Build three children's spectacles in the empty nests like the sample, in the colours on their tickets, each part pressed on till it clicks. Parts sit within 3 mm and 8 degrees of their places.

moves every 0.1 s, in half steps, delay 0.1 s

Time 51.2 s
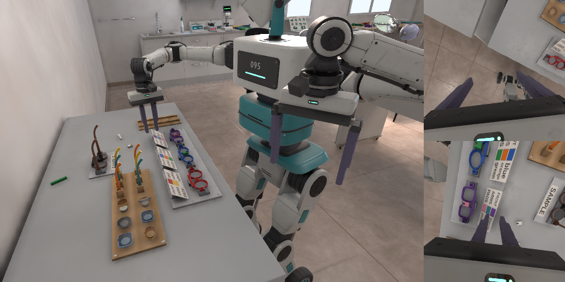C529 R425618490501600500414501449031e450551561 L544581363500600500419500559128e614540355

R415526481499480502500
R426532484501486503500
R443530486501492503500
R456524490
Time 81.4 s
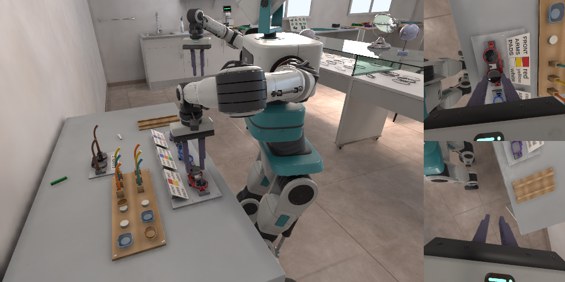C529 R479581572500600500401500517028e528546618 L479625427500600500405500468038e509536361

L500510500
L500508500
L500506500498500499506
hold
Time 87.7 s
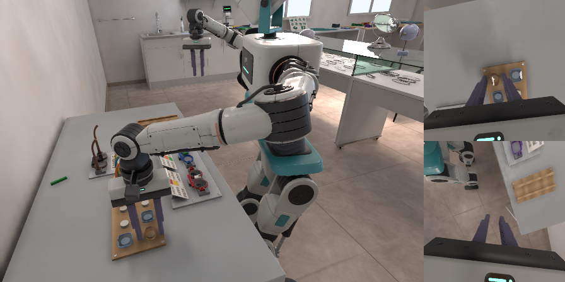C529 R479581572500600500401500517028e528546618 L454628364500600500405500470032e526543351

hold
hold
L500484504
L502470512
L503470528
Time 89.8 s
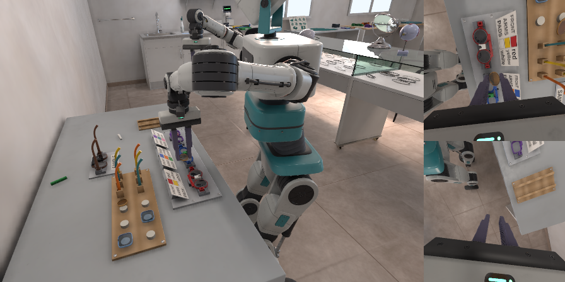C529 R479581572500600500401500517028e528546618 L470620444500600499406500467030e495530377

L508510543
L505514524
L502518512
L500512504
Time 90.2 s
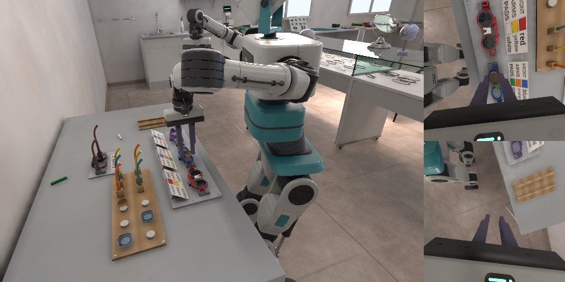C529 R479581572500600500401500517028e528546618 L471623450500600499406500467030e491532382

hold
hold
L500506500502502501500
L500512500502506501500
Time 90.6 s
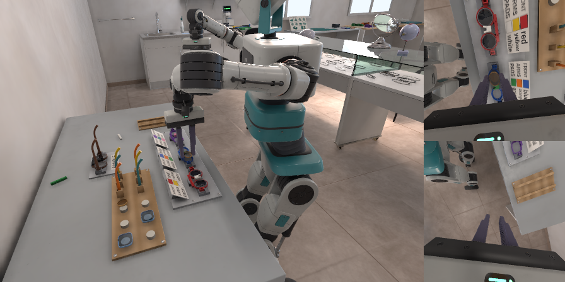C529 R479581572500600500401500517028e528546618 L471624451500600500405500468030e490532382

L501512498
L502512501
L502510501
L500506500500500500506
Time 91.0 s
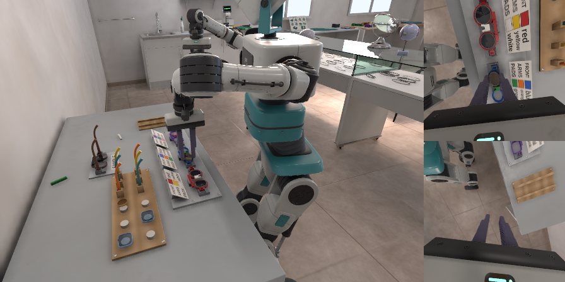C529 R479581572500600500401500517028e528546618 L471626451500600500405500470030e490533382

L498504499
hold
L500500500
hold
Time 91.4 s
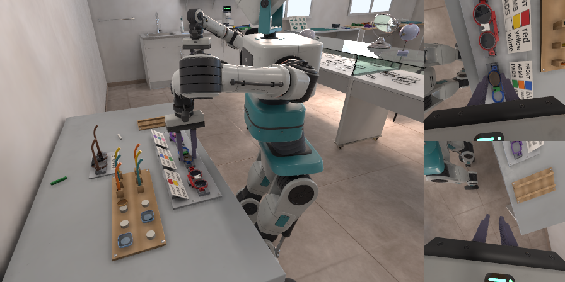C529 R479581572500600500401500517028e528546618 L471627450500600500405500470036e490534382

hold
L500498500
L500492500
L500488500
L500492500
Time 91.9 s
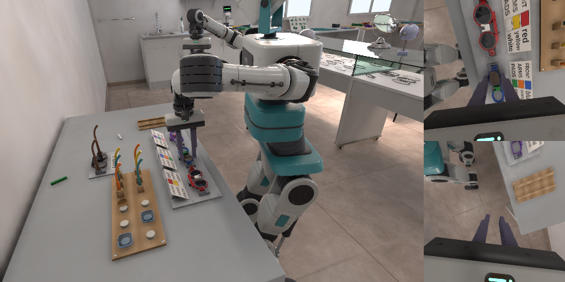C529 R478581572500600500401500517028e528546618 L471626450500600500405500470036e490534382

hold
hold
L500500500500500500482
hold
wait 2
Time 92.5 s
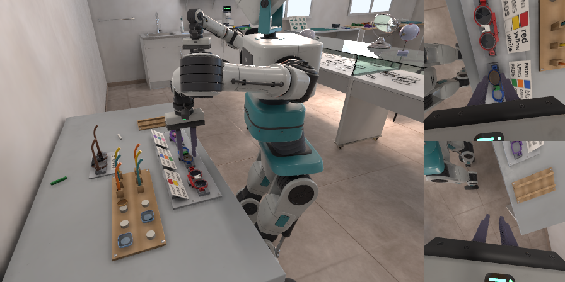C529 R479581572500600500401500517028e528546618 L471625450500600500405500470028e490533382

hold
hold
L500504500
L500508500
L500510500
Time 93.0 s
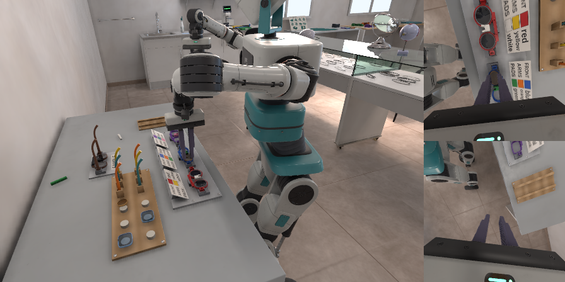C529 R479581572500600500401500517028e528546618 L471626450500600500405500470018e490533382

hold
hold
L499512502
L500520500
L500528500
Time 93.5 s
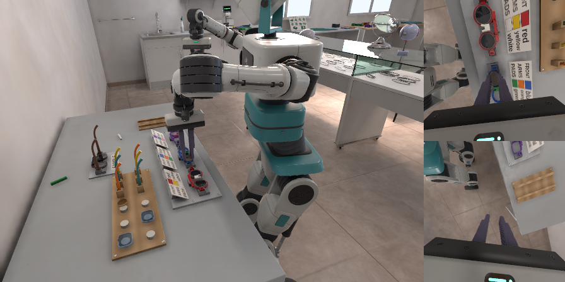C529 R479581572500600500401500517028e528546618 L471627451500600500405500470018e490534382

L500534500
L500536500
L500532500
L500518500e497498507
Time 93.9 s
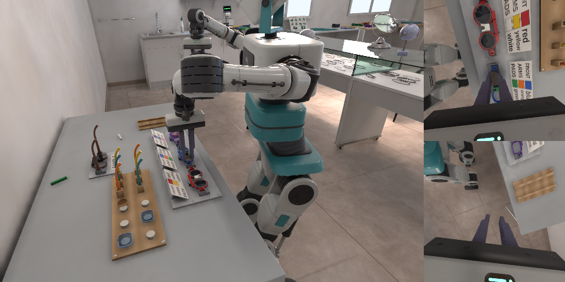C529 R479581572500600500401500517028e528546618 L471627451499600500405499470018e490534382

L500504500e500492504
L500502500e499500502
hold
hold
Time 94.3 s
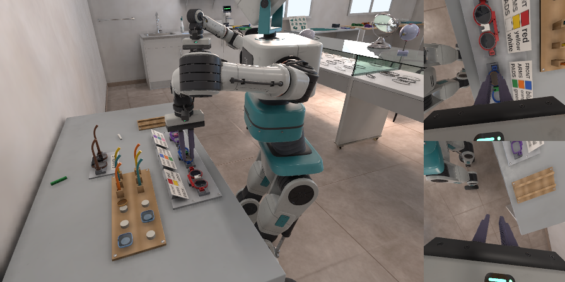C529 R478581572500600500402500517028e528546618 L471627451500600500405500470018e490533383

L500500500500500500500
hold
L500498500
L499484497
L499468493
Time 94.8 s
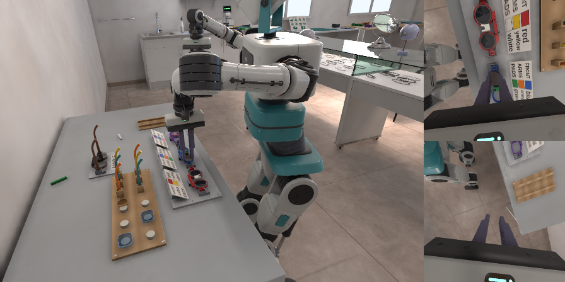C529 R479581572500600500401500517028e528546618 L471626450500600500405500470018e490533383

L498472484
L496482470500500500524
L490488437
L485488409
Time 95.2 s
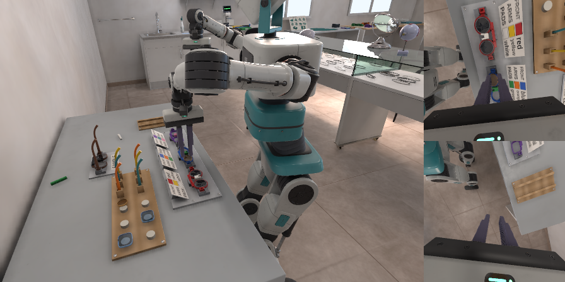C529 R478581572500600500401500517028e528545618 L470621445500600500405500470020e493531379

L480488395
L472488397
L461492403e548506460
L450498409e529504478
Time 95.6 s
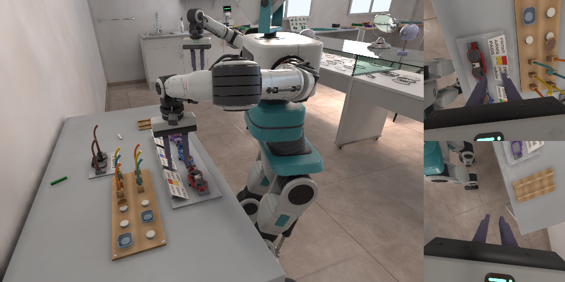C529 R479581572500600500401500517028e528545618 L465618422500600501405500470042e507533364

L433500419
L419502430
L409508444
L407516453
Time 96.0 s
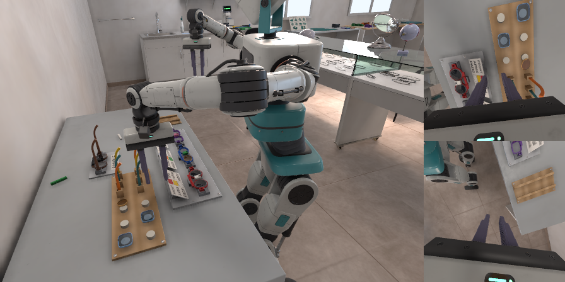C529 R479581572500600500401500517028e528546618 L449618405500600501405501470042e509535361

L413518465
L420516472
L434514481
L451512488
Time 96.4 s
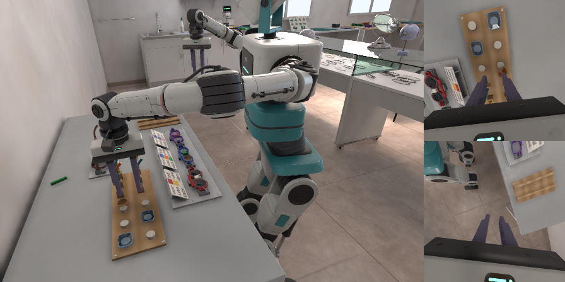C529 R478581572500600500401500517028e528546618 L429622397501600501405501470042e498540371

L472506494
hold
hold
hold
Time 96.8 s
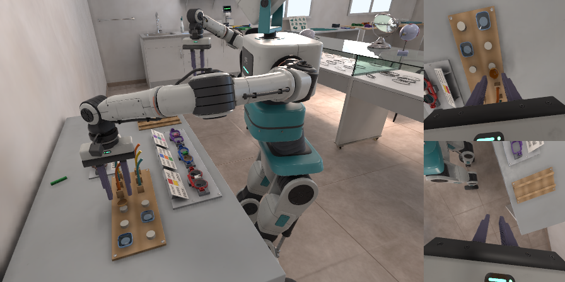C529 R479581572500600500401500517028e528546618 L426623396500600500405500470042e496541373

L506496496500526500500e506490496
L512490492500554500500
L514490493500562500500
L513494495500562500500
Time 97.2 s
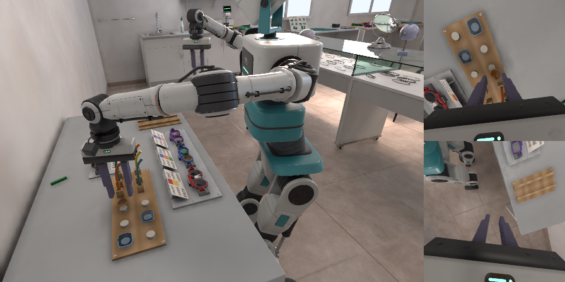C529 R479581572500600500401500517028e528546618 L428621395500600500400500496042e497539371

L511500494500560500500
L511504494500556500500
L509504495500534500500
L503502497500512500500
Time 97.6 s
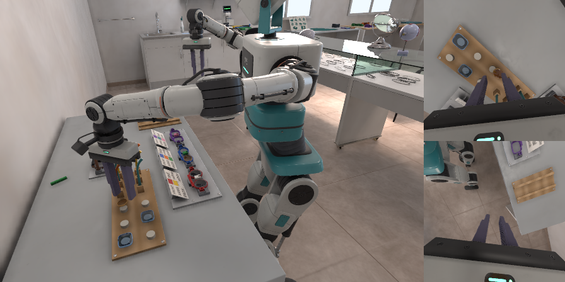C529 R478581572500600500401500517028e528546618 L430622394500600500407500538042e500540369

L500500500
hold
L499500502500494500500
L494498504500476500500
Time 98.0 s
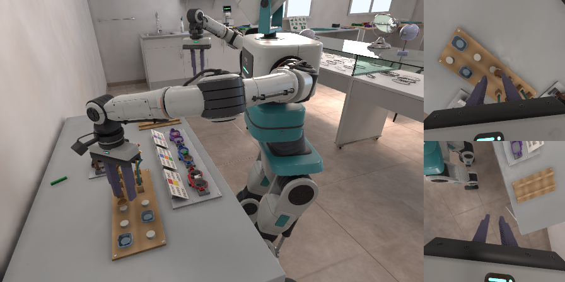C529 R478581572500600500401500517028e528546618 L430622393500600500408500539042e500540368

L488498503500454500500
L487500505500444500500
L489502504500444500500
L489506504500444500500e487492514
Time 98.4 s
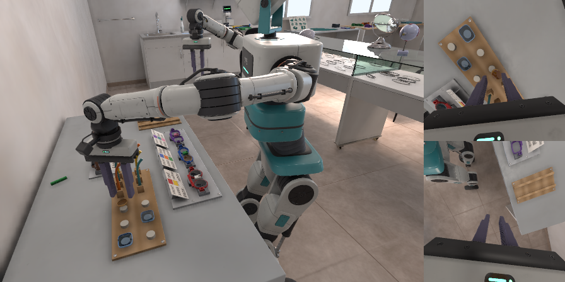C529 R478581572500600500401500517028e528546618 L428621394500600500400500506042e498540370

L489510506500448500500e487496514
L492506503500468500500
hold
L500500500
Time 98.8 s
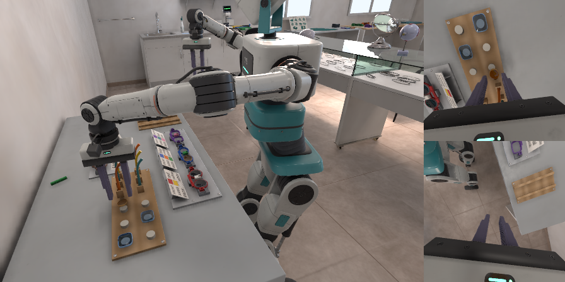C529 R478581572500600500401500517028e528546618 L426623395500600500403500475042e496540372

hold
L500500500500504500500
L505494498500526500500
L511490496500550500500
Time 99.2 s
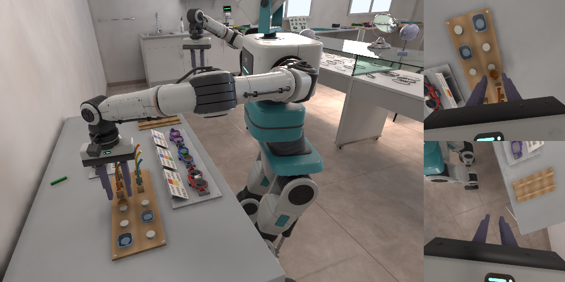C529 R478581572500600500401500517028e528546618 L426623395500600500402500479042e496540372

L512490497499562502500
L510494498499564502500
L511502496500560500500
L512512497499554497500
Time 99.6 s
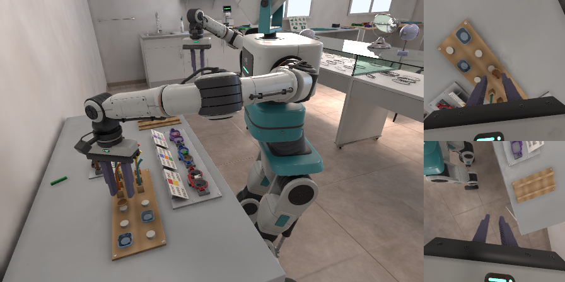C529 R479581572500600500401500517028e528546618 L429621394499600500403499525042e499540370

L507510499498534499500
hold
L500500500
hold
